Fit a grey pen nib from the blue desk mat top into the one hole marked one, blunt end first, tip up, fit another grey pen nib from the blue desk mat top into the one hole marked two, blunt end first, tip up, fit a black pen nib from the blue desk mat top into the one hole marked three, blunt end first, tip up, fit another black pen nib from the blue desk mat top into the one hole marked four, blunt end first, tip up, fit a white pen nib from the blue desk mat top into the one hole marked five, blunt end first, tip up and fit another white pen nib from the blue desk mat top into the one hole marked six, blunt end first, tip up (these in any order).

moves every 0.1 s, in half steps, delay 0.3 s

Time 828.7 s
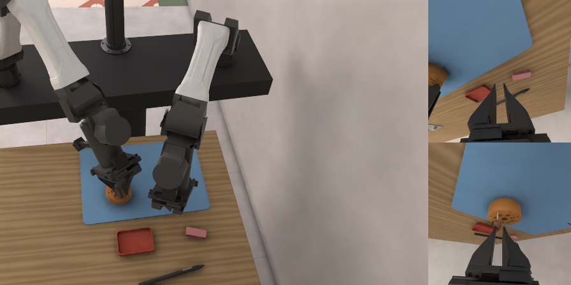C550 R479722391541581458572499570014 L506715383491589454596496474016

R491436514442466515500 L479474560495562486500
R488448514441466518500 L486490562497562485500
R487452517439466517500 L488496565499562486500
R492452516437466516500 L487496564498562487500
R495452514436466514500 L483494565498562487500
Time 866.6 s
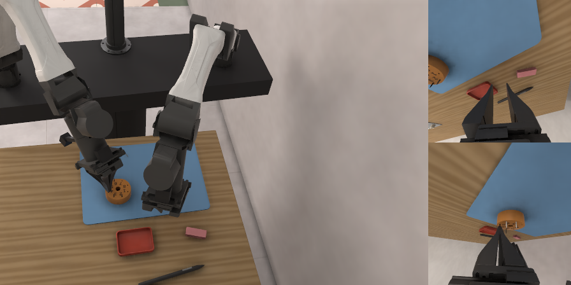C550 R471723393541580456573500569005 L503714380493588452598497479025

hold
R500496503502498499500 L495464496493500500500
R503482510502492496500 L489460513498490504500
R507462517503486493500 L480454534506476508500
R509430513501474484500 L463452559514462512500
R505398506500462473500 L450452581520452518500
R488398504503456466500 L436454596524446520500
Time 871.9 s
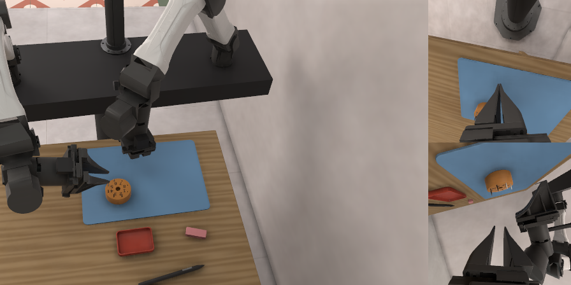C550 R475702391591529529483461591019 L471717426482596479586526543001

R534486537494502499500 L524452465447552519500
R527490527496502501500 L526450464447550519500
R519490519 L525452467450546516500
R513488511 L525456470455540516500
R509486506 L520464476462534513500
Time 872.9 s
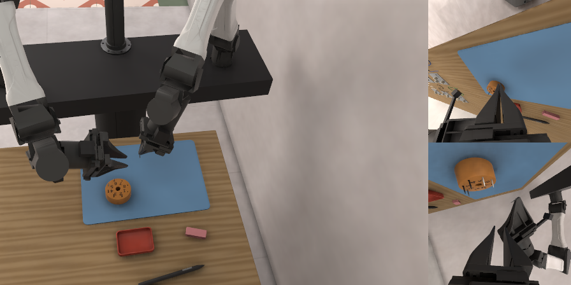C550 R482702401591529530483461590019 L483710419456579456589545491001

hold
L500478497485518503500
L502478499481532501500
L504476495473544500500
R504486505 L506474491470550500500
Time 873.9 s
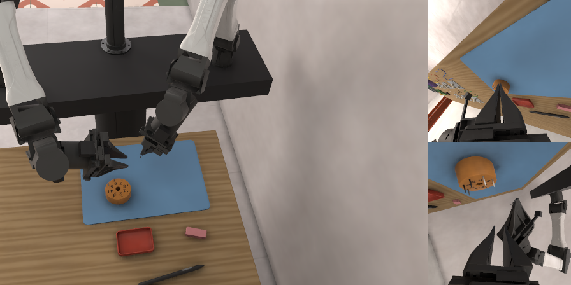C550 R483702401591529529483461591019 L485709419446573458584541465001

R522536534506502505500 L509502496479558498500
R515540524 L509504499480558497500
R511534512505504506500 L510500497479558498500
L508496494477556499500
R505524504 L507494493477554499500
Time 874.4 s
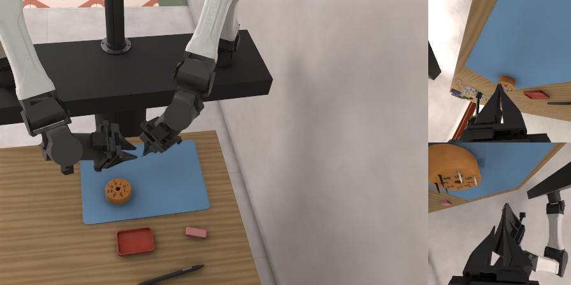C550 R487703408590529531482460590019 L487708417437569465571533438001

L506494488480550500500
L505494486483544500500
L502494486486536501500
L500496490490528500500
L498496494494520502500
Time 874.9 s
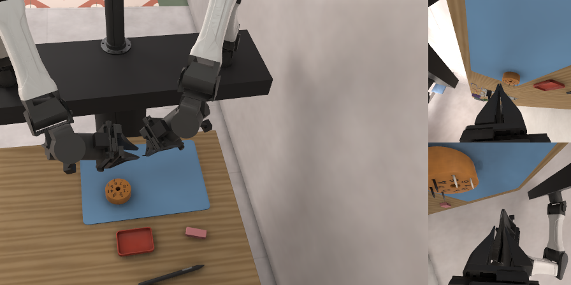C550 R488704409591529530483460590019 L488706415430566473552522417001

L495496496497516502500
hold
L496502498501508502500
hold
hold
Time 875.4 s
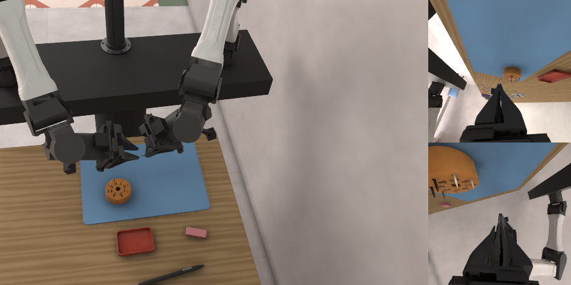C550 R488704408591529530483460590019 L488704413427565478541516410001

L488490494497506507500
L480476490492506513500
L476470488490508517500
L474468484489508518500
L478472484487508517500
L483478487
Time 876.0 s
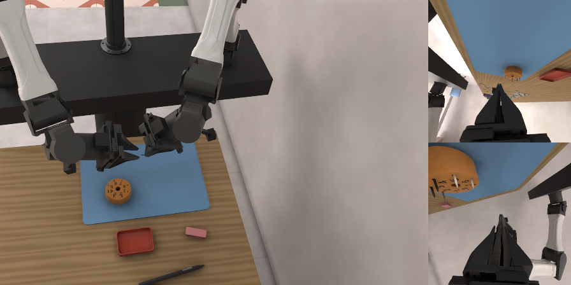C550 R488704409591529530483460590019 L488704413427565479539515409001

L491486491495502506500
L499492496498500501500
L502496499
hold
hold
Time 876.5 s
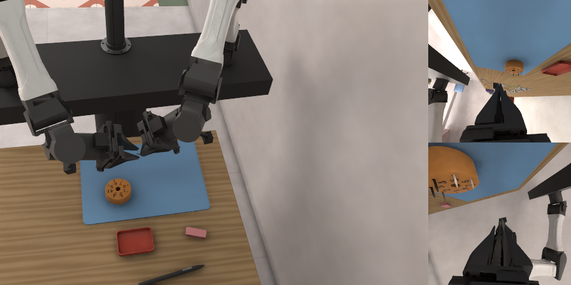C550 R488704409591529530483460590019 L486701412422559479536514408001

R502522506504500505482
hold
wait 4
L502496499500500500527
hold
hold
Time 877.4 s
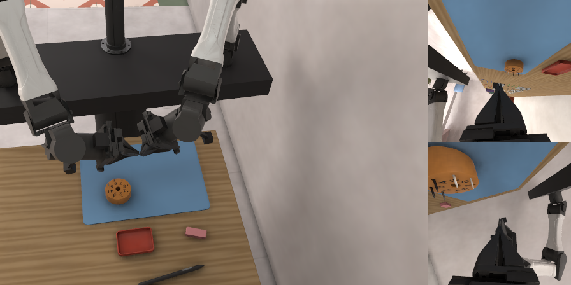C550 R488704409591529530483460590001 L486701412422560479536514408001

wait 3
R497510502504502505500 L512494499502496499500
R489494498504506505500 L528492504505490494500
R481486491501514512500 L550494504509480489500
R472488478499526523500 L570496498513466483500
R471490474496536532500 L582502480513454481500
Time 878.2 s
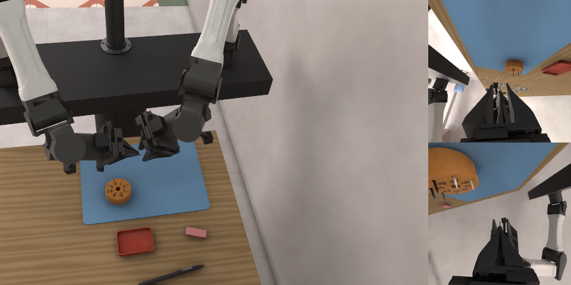C550 R488704409591529530483460590001 L486701412422560479536514408028

R473490473491542539500 L578512458512448479500
R473500473490546544500 L568520443511444477500
R474510477490548547500 L556522437511442475500
R477512475490550547500 L545524435511444475500
R483504470487550544500 L538530440514444472500
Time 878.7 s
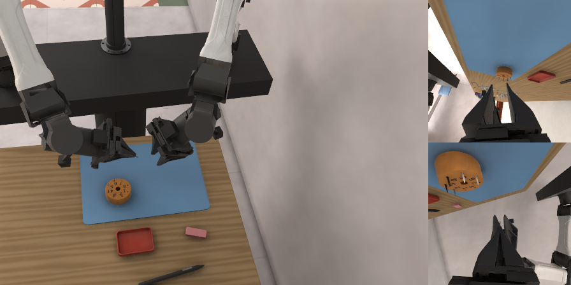C550 R486702405590539518498462592001 L495703410431567471552516416028

R484498465486552542500 L538540450519444471500
R483498463485552541500 L540544456520442470500
R481508464486552542500 L537546459522442472500
R484526465488552545500 L538544457520442470500
R488534467488550545500 L537542456519442471500
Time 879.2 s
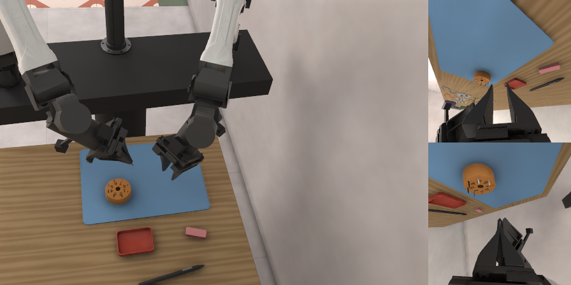C550 R484704401581559494528471592001 L502706400451576458575512434028

R492538469487548544500 L536542454517444473500
R496546471488544541500 L532540455516448474500
R498554477490540537500 L525540457515454477500
R499558481492534530500 L519538461513462481500
R502560486494526522500 L513536471511468485500
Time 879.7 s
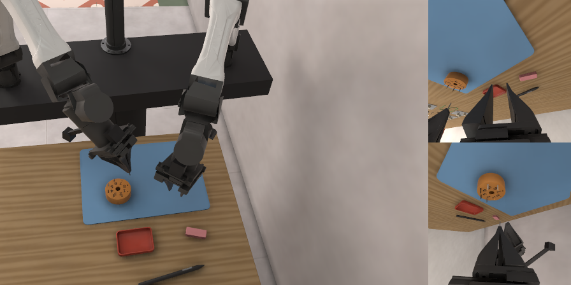C550 R483707397562573472553487584001 L507711391475585453591505459028

R500558490496520515500 L509532481
R495552496498514511500 L506526491509482491500
R496540498
R498526497498506504500
hold
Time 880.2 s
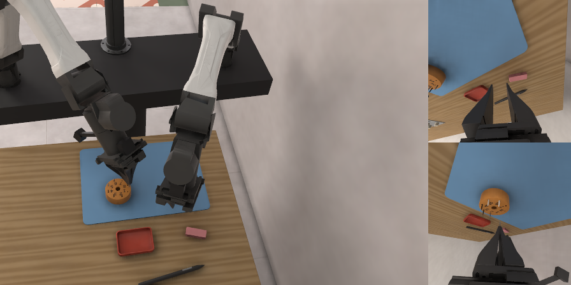C550 R483717396545581462565499576001 L509715383490587452597498476028

hold
R497524507 L497516502
R496518508504500505500
R490508510503494508500
R490502507502494506500
R498496504500496503500
R503494500500498500500
hold
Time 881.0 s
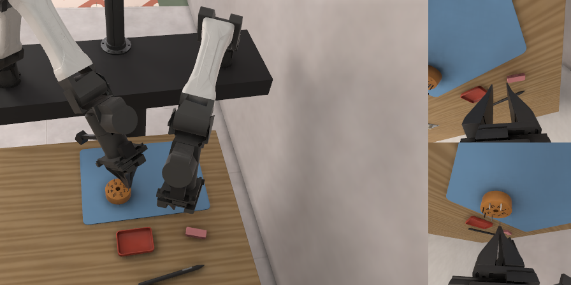C550 R482719394543581460567501574001 L510715383493588453598497480028

hold
R504494499500502497500
R506494501502504496500
R504494499
R504494499500500497500
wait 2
R498510501501498502500
R495524504504498505500
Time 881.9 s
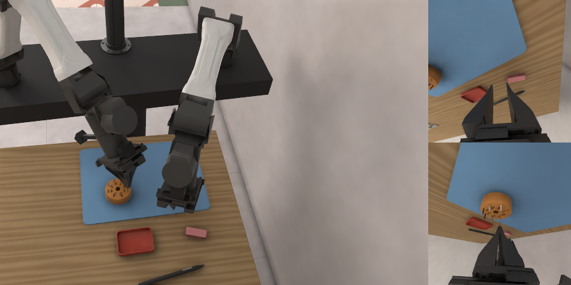C550 R482719395543581460567501574001 L510715383493588453598497480028

R494532505505498506500
R493538507507498507500
R493542507
R493540507507498507500
R493536507
R492538506507498507500
R492534506
R494526505
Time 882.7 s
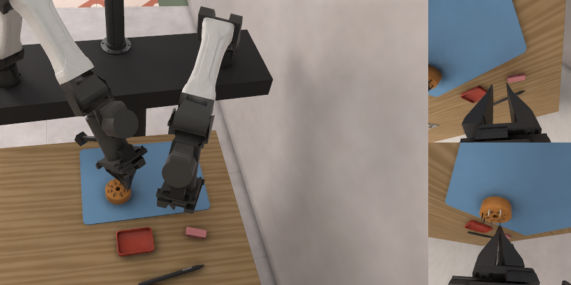C550 R481721395541583462567501574000 L510715383493588453598497480028

R495512504502500503500
R498500501501500502500
R500496500
hold
hold
R500496500501500502514
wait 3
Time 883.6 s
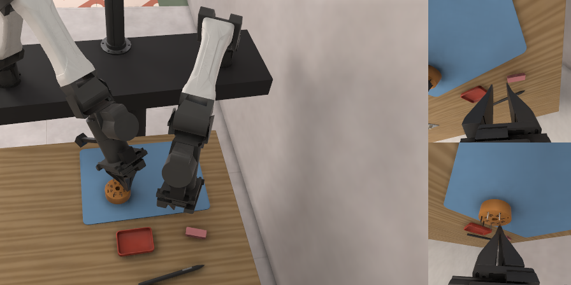C550 R481723395541583462567501574000 L510715383493588453598497480028

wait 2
R500494497 L501512504
R500480500499500498500 L522482514502502499500
R498464501 L545452522500504500500
R498438504498500497500 L558442529
R493412507 L558434529498504501500
R478402521498500497500 L549430516
R462406533498500497500 L531440509
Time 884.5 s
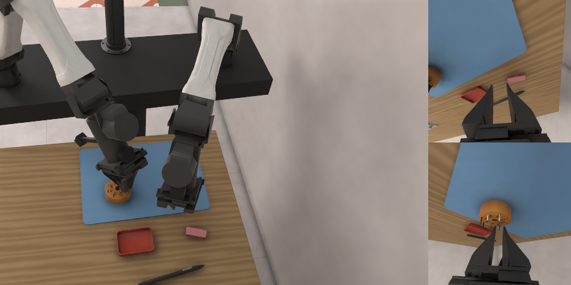C550 R481723395540584463567501574015 L511715383493588453598497480028

R455422540499500498500
R450448546 L503480515
R450480546
R458496538 L501488514501504502500
hold
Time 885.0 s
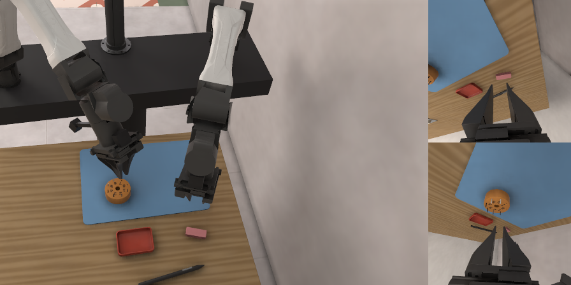C550 R478710398543582461567501574015 L519707385493587451598497480028

hold
hold
hold
L500480507
hold
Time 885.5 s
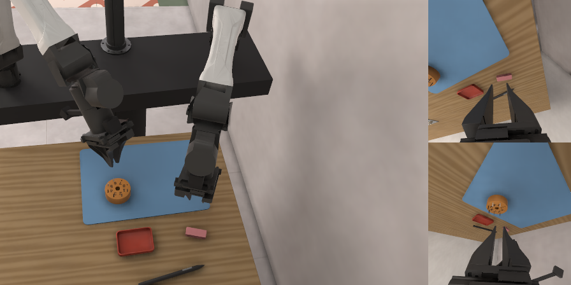C550 R473708402541583463567501574015 L520708386493588453598497480028

hold
hold
hold
hold
hold
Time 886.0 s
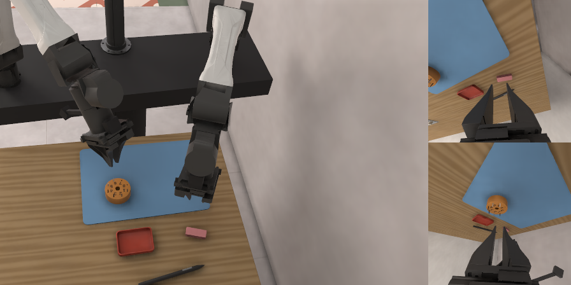C550 R473708402541583463567501574015 L520708386493588453598497480028

hold
hold
hold
hold
hold
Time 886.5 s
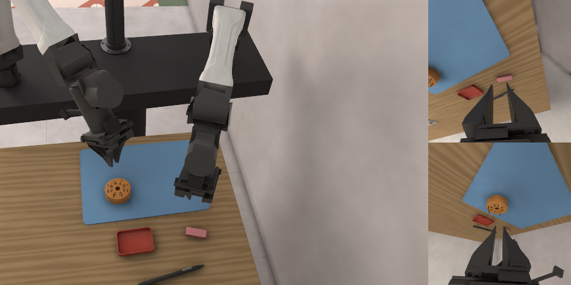C550 R473708402541583463567501574015 L520708386493588453598497480028

done
